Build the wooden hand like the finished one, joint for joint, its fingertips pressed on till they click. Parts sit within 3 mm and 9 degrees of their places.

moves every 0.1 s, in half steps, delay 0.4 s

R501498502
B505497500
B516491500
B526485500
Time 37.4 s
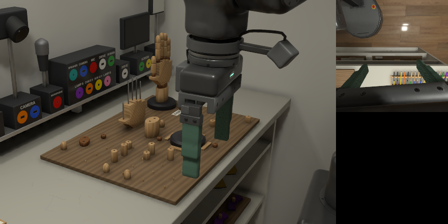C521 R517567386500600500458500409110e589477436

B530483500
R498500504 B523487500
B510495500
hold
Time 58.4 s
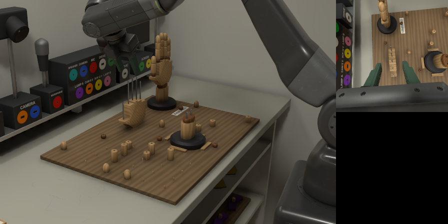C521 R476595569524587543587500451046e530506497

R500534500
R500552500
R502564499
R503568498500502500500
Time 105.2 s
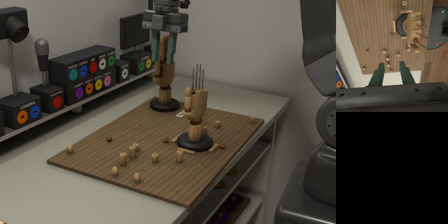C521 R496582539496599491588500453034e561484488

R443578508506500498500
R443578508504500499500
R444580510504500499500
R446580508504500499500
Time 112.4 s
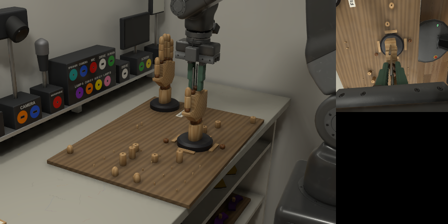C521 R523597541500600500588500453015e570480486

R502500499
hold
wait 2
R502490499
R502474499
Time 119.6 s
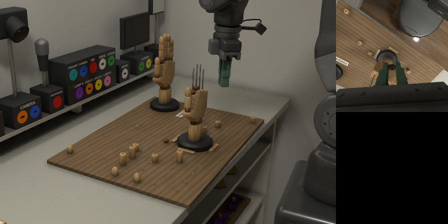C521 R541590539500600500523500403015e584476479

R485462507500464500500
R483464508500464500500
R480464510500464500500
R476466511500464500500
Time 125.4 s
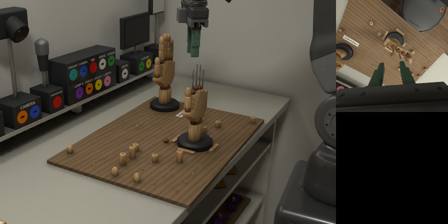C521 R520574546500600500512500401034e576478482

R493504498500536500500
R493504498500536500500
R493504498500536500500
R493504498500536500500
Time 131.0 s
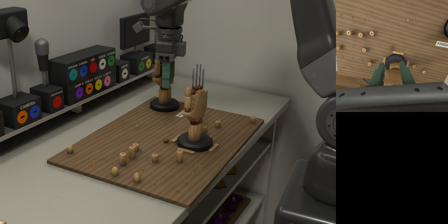C521 R504599545500600500523500597034e556487492

R502588499
R502564499
R502540499
R502518499
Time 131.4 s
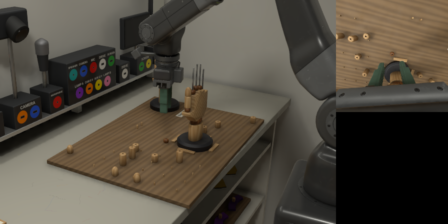C521 R503620545500600500522500597034e545495499

R502504499
hold
hold
R502512499
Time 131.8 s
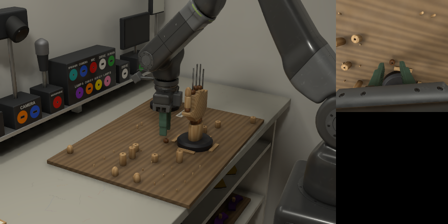C521 R503633545500600500522500597034e540500502

R502526499
R502528499
R500520500
R502510499
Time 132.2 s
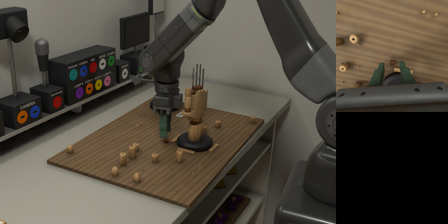C521 R503634545500600500522500597034e539501503

hold
hold
hold
R502500499500500500466
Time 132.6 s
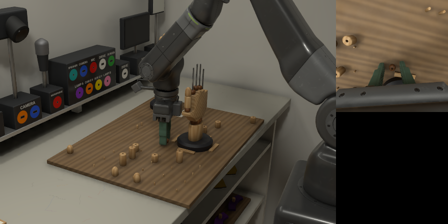C521 R503639545500600500522500597034e537504505

hold
hold
hold
hold
hold
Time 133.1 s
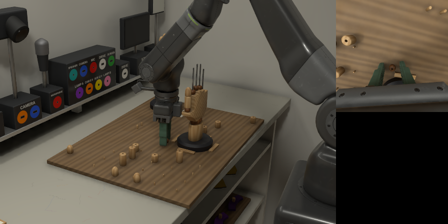C521 R503639545500600500522500597019e536504505

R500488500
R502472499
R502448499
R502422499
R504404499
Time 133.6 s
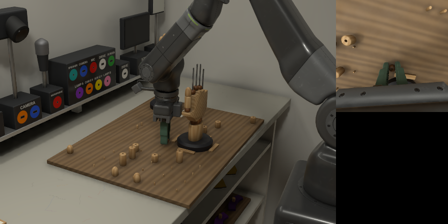C521 R503638545500600500522500597014e537503504

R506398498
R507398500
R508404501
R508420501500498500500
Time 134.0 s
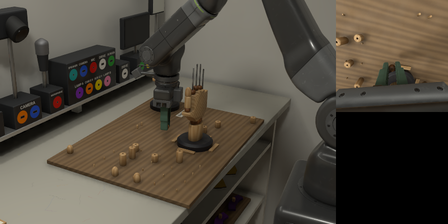C521 R504623545500600500522500597015e546495499

R507444500500494500500
R507464500499486498500
R504478499499474498500
R503486500500466500500
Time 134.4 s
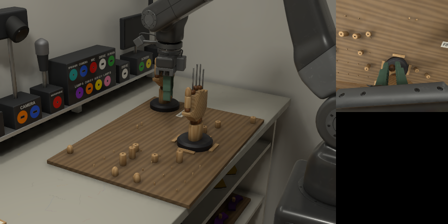C521 R505602545500600500522500598014e557487492

R503488500500462500500
R504488499500462500500
R504486499500464500500
R504486499500464500500
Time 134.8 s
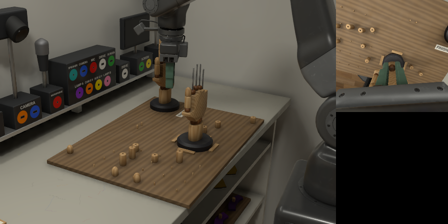C521 R506596546500600500504500600014e559485491

R503486498500464500500
R503486498500464500500
R504486499500464500500
R504488499500464500500
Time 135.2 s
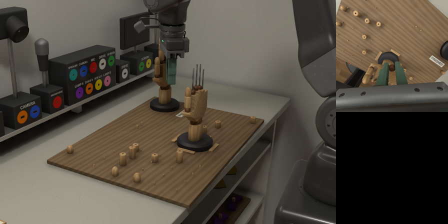C521 R506594546500600500475500597014e561485490

R504488499500464500500
R504486499500464500500
R504486499500464500500
R504486499500464500500
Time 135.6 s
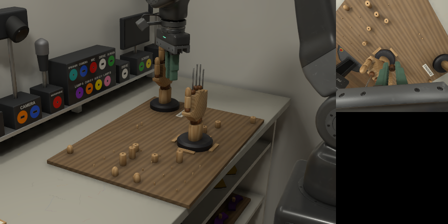C521 R507591546500600500449500586014e562484489

R504486499500464500500
R504486499500464500500
R504488499500464500500
R504488499500464500500
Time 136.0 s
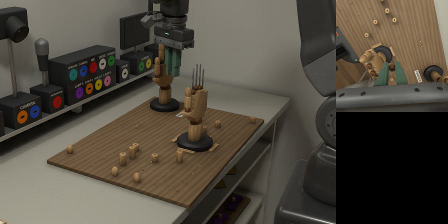C521 R507588546500600500427500568014e564483489

R506486501500464500500
R506486501500464500500
R506486498500464500500
R506486498500464500500
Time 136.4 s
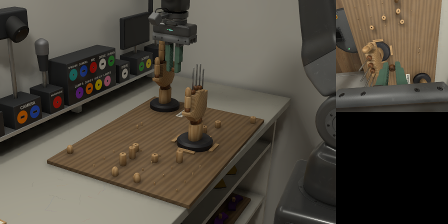C521 R508586546500600500411500545014e565482488

R507488500500464500500
R506488501500464500500
R506488501500466500500
R507488500500466500500
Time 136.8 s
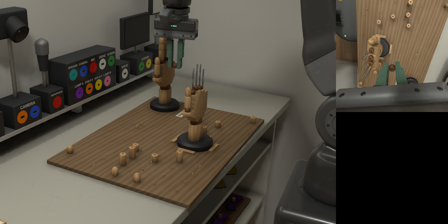C521 R509583546500600500402500518014e567482487

R507486500500464500500
R507486500500464500500
R507488500500464500500
R507488500500464500500
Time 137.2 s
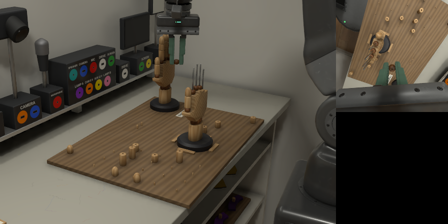C521 R510580547500600500400500491014e568481487

R507488500500464500500
R508488501500464500500
R508488501500464500500
R507488500500464500500
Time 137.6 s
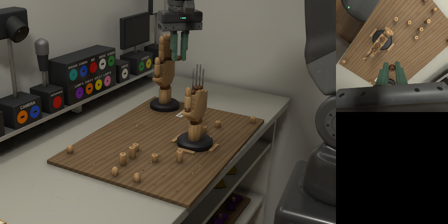C521 R511578547500600500407500463014e569481486

R507490500500464500500
R510490500500464500500
R511490502500464500500
R511490502500464500500
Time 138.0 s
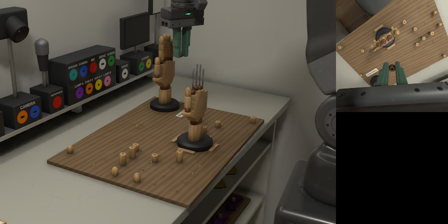C521 R513575547500600500421500439014e571480485

R511490502500464500500
R511492502500464500500
R511494502500464500500
R513494500500464500500
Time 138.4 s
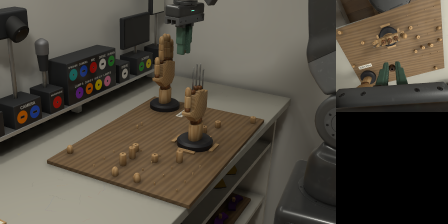C521 R515573548500600500441500419014e573479485

R513494500501464502500
R513494500501464502500
R514496502502464499500
R514498502502464499500
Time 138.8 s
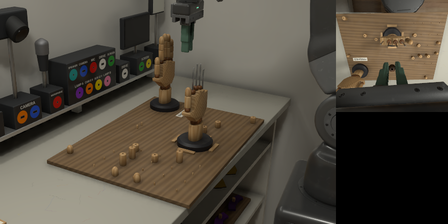C521 R517572549500600499466500406014e574479484

R514498502500464500500
R511498502500472500500
R504500499
R500500497500498500500
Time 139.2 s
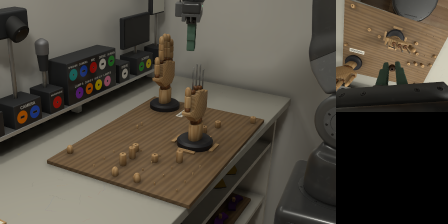C521 R520571549500600500494500400014e576478483

hold
hold
R506500501500484500500
R511500502500468500500
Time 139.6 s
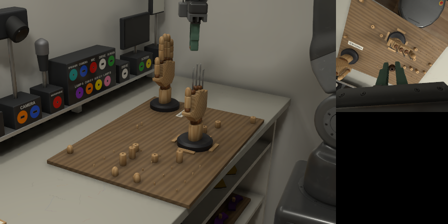C521 R521571549500600500507500400014e576478483

R514502502500464500500
R514502502500464500500
R514502502500464500500
R513502500500464500500
R513504500500464500500
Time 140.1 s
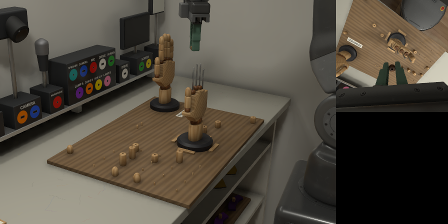C521 R522572550500600500523500403014e577478483

R511504502502464499500
R511504502502464499500
R511506502500464500500
R511506502500464500500
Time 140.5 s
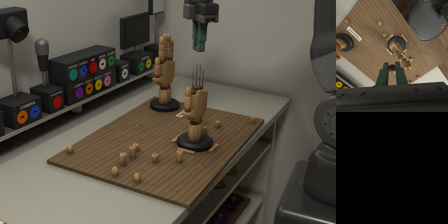C521 R525572551500600500549500413014e578478483

R510508500500464500500
R507510500500464500500
R507510500500466500500
R504514499500476500500
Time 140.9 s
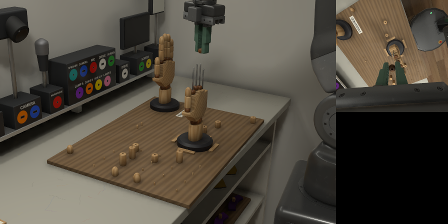C521 R527574551500600500571500430014e578478483

R502518499
R502514499500498500500
hold
hold
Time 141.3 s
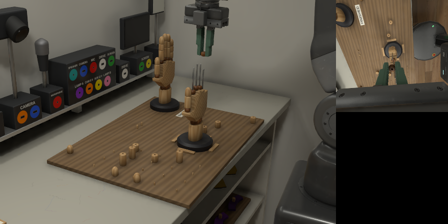C521 R529576552500600500587500451014e578478484

hold
R502512499
R502526499
R499530498
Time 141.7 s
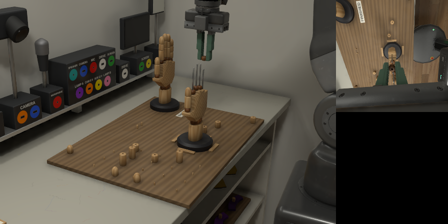C521 R529579552500600500588500453014e578478485

R499526498
R502530499
R502540499
R502554499
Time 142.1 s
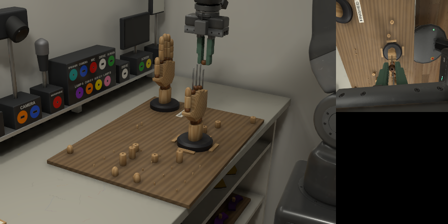C521 R529583552500600500588500453014e576479486

R500560497
R500546497
R502528499
R502514499
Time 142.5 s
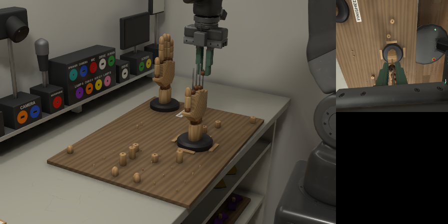C521 R529593552500600500588500453014e572481490

hold
hold
hold
R500498497500498500520
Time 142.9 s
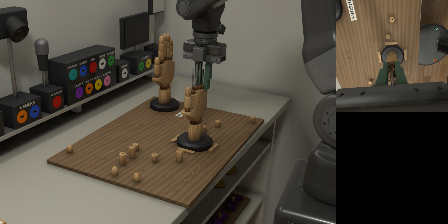C521 R529600552500600500588500453014e569482493

hold
R502498499
hold
hold
hold
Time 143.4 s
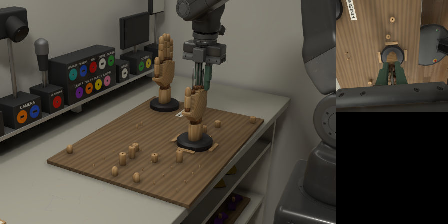C521 R529600552500600500589500454014e569482493

R500496497
R500482497
R502462499
R499436498
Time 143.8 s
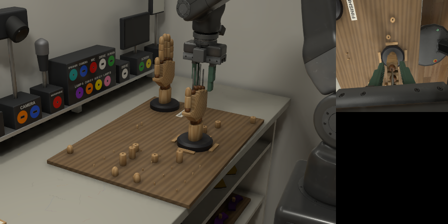C521 R529600552500600500589500454034e569482493

R495416494
R483408485
R473414478
R457444470
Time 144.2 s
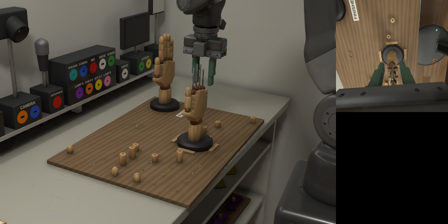C521 R529592552500600500589500454034e572480489

R444478462
R433514455
R430540450
R431558452
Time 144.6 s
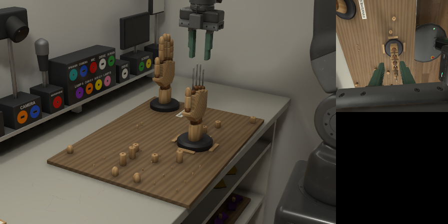C521 R523575547500600500589500454034e577478483

R435568454
R439572459
R443574461
R445578461
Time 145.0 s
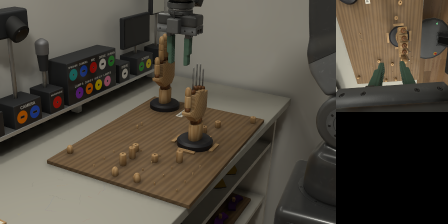C521 R507582537501600500589499454034e568480483

R447580460
R449580463
R453582468
R463582475
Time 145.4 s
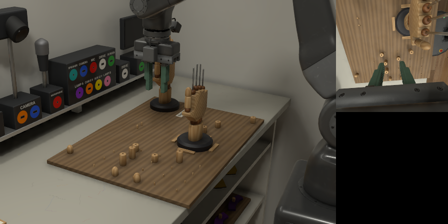C521 R494599528501600500589499454034e554486484

R475576481
R487558490
R496538495
R502518499
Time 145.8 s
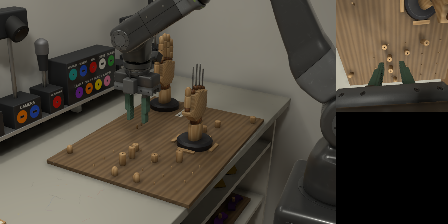C521 R483618521501600500589499454034e539495485

hold
hold
hold
hold
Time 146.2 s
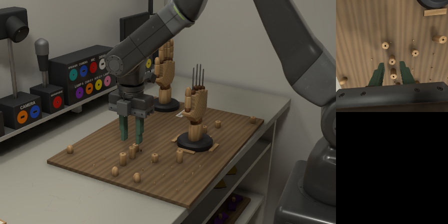C521 R481628520501600500589499454034e533500486

R502516499
R503534500
R503536500
R502528499
R502514499
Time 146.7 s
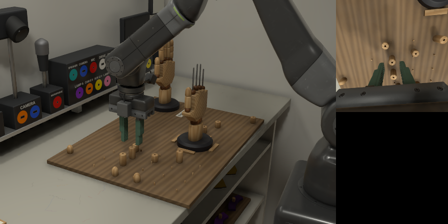C521 R481629520500600500589500454034e532500486

R502504499
hold
hold
R501498502501500502466
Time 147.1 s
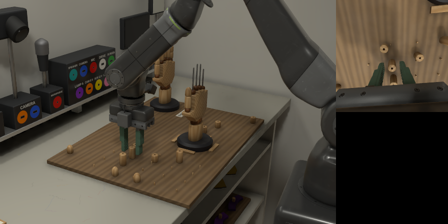C521 R481636520501600500589499454034e528504488

hold
R502498499
hold
hold
hold
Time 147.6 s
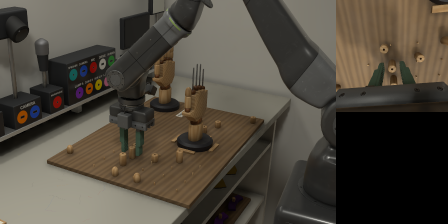C521 R481636520500600500589500454022e529504488

R502492499
R502476499
R507456502
R516438505
R528424511
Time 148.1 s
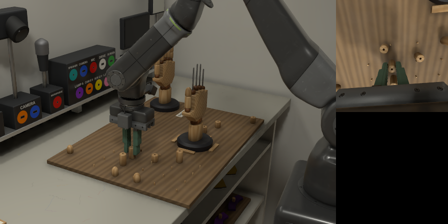C521 R481635520500600500589500454017e529503487

R539416515
R549416518
R553416520
R551416521
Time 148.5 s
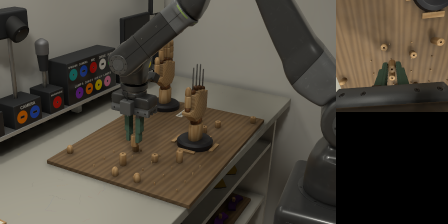C521 R485622521500600500589501454017e538496486

R551418521
R553418520
R553416520
R552416518
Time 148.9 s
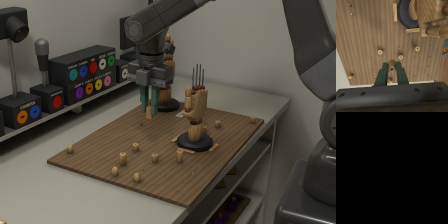C521 R495604526499600500589501454017e554486484

R550418520
R550420520
R550424520
R545438516
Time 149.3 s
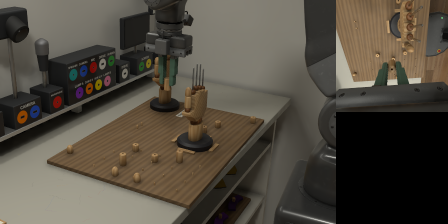C521 R507585530499600500589501454017e569479480

R537460512
R524486509
R512510506
R504516502
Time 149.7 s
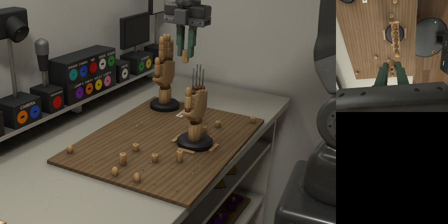C521 R517569535499600500589501454017e581476476

R502508499
R502502499
R502500499
hold
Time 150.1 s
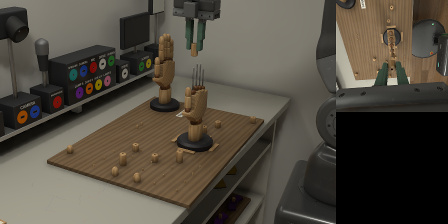C521 R521569536500600500589500454017e583476476

R502508499
R502524499
R502532499
R500528500
R502528499
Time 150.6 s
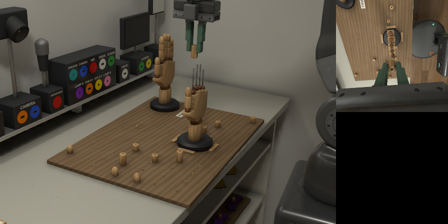C521 R521569536500600500589500454017e582476476

R502534499
R499546498
R499560498
R502556499
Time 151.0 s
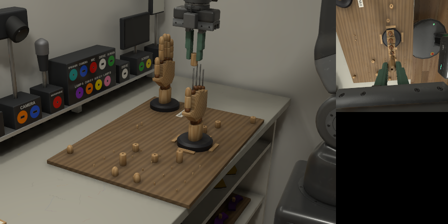C521 R521576536500600500589500454017e580477478

R502540499
R502522499
R502508499
hold
